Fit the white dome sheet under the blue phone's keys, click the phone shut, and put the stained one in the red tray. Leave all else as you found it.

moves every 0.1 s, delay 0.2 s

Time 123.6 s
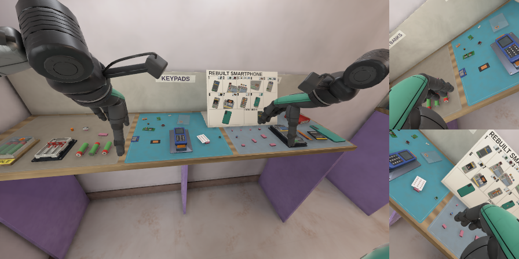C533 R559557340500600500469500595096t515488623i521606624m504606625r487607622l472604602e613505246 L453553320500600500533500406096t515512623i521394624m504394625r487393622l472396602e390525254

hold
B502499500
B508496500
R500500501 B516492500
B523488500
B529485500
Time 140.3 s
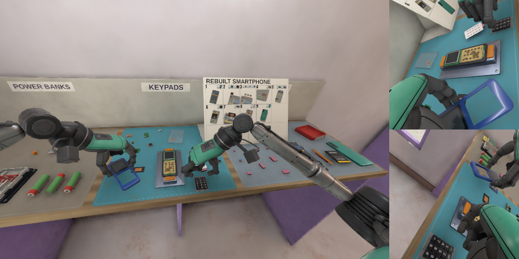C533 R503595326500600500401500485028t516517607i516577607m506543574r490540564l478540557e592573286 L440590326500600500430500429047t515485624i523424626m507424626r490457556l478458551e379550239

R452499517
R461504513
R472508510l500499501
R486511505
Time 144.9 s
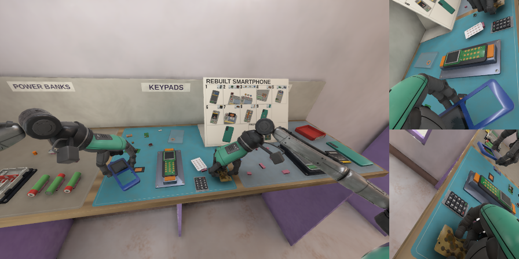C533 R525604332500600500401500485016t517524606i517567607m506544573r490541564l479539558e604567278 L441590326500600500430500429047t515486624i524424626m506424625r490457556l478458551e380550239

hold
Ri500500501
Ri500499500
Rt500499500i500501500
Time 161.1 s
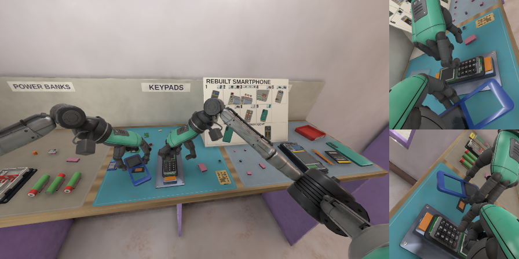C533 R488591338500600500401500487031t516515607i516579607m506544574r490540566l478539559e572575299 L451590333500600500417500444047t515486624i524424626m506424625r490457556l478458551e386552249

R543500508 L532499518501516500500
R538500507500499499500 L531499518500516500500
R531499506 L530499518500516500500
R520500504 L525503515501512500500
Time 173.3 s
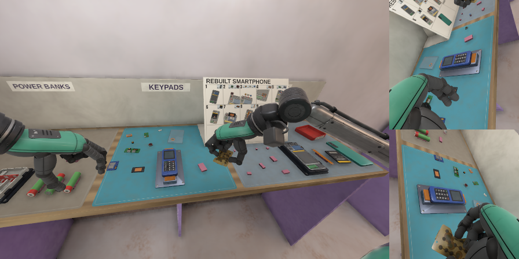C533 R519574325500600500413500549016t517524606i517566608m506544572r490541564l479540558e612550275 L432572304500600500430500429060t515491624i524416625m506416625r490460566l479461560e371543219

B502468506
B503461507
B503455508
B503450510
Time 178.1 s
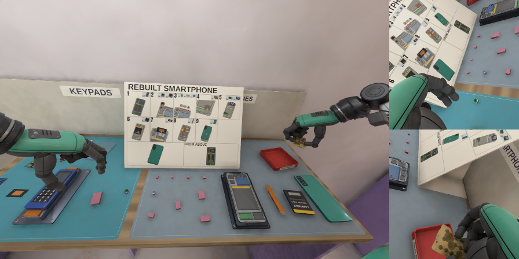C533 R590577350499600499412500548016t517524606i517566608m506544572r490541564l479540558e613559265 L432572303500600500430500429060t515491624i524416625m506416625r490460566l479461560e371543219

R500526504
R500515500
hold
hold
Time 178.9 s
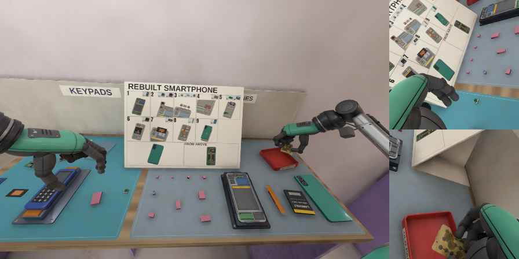C533 R590591357500600500412500548016t517524606i517566608m506544572r490541564l479540558e612561267 L432571303500600500430500429060t515491624i524416625m506416625r490460566l479461560e371543219

R493523498
R497519499500501500500
R499513500
R500506500
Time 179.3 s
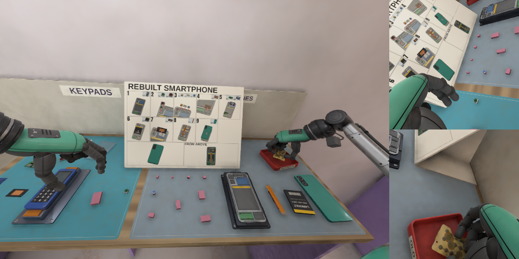C533 R585600356500600500414500551016t517524606i517566608m506544572r490541564l479540558e611566265 L432571303500600500430500429060t515491624i524416625m506416625r490460566l479461560e371543219

hold
hold
hold
R500500500
hold
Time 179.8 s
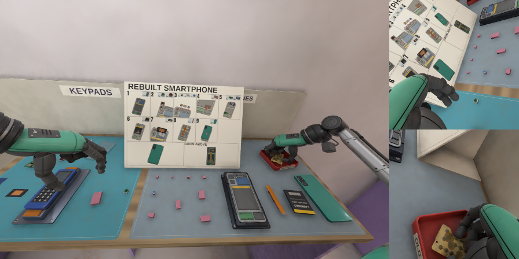C533 R585603355500600500414500551016t517524606i517566608m506544572r490541564l479540558e610568264 L432571303500600500430500429060t515491624i524416625m506416625r490460566l479461560e371543219

Rt500499500i500501500
Rt500498500i500502500
Rt500497500i500502500
Rt500497500i500502500
Rt498495500i499507499
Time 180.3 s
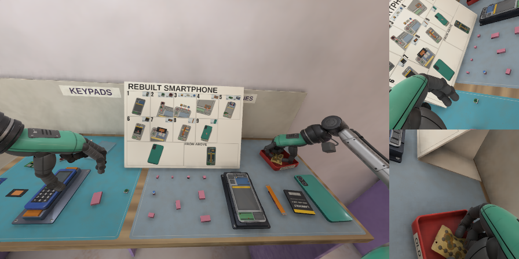C533 R585603356500600500414500551019t517522606i517568608m506544572r490541564l479540558e610568264 L432571303500600500430500429060t515491624i524416625m506416625r490460566l479461560e371543219

Rt497495500i499507499m500500501r500500501l500500501
Rt499498500i499506500r500500502
Rt501501500i500501500m500500502
R500499499r500499501l500500501
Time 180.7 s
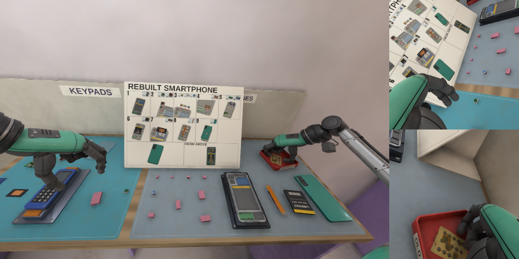C533 R585603356500600500414500551027t515517606i516575607m506544573r490541564l478540558e610568264 L432571303500600500430500429060t515491624i524416625m506416625r490460566l479461560e371543219

R500494499i500499500
R500488500
R500479500500499500500l501499501
R501472498500497500500
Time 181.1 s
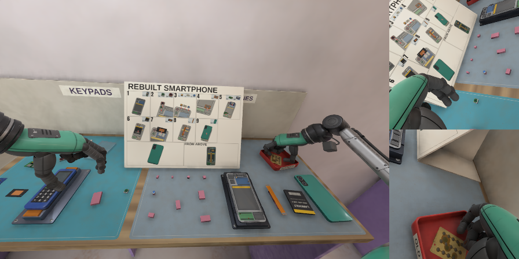C533 R585602355500600500414500551026t516519606i516575607m506544574r490540566l478540559e611567264 L432571303500600500430500429060t515491624i524416625m506416625r490460566l479461560e371543219

R504466491500491500500
R509464483500486500500
R514469476500485500500
R516477472500486500500
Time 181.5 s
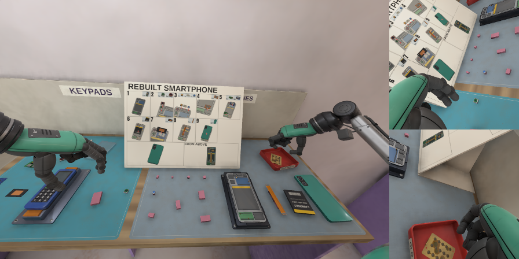C533 R586589353500600500410500543026t516519606i516575607m506544574r490540566l479539560e612563265 L432571303500600500430500429060t515491624i524416625m506416625r490460566l479461560e371543219

R514483475499488500500
R511488482499491500500
R506494490
hold
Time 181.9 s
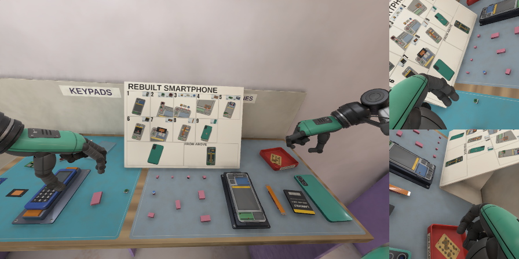C533 R592579343500600501403500525026t516519606i516575607m506544574r490540566l479539560e613563264 L432571303500600500430500429060t515491624i524416625m506416625r490460566l479461560e371543219

hold
hold
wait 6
R500499500500499500500
hold
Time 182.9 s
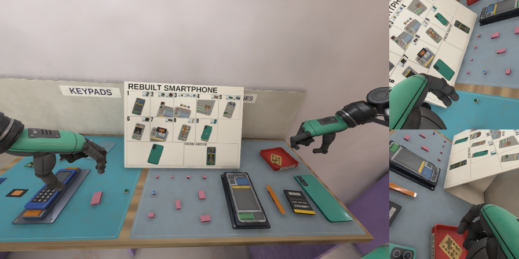C533 R593578341500600500403500523026t516519606i516575607m506544574r490540566l479539560e613563263 L432571303500600500430500429060t515491624i524416625m506416625r490460566l479461560e371543219

hold
hold
hold
hold
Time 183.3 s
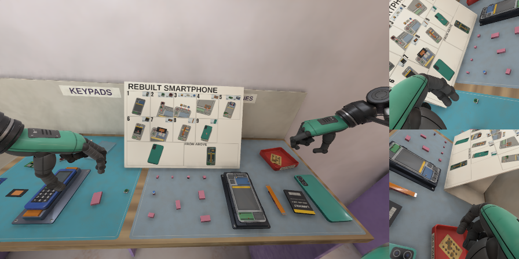C533 R593578341500600500402500522026t516519606i516575607m506544574r490540566l479539560e613563264 L432571303500600500430500429060t515491624i524416625m506416625r490460566l479461560e371543219

hold
hold
hold
hold
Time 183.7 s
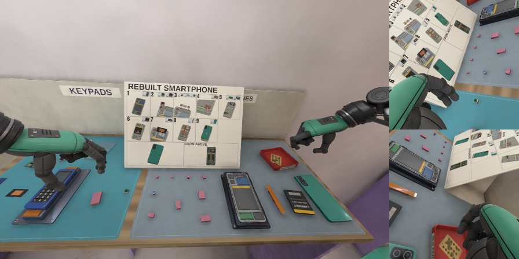C533 R593578341500600500402500522026t516519606i516575607m506544574r490540566l479539560e613563264 L432571303500600500430500429060t515491624i524416625m506416625r490460566l479461560e371543219

done
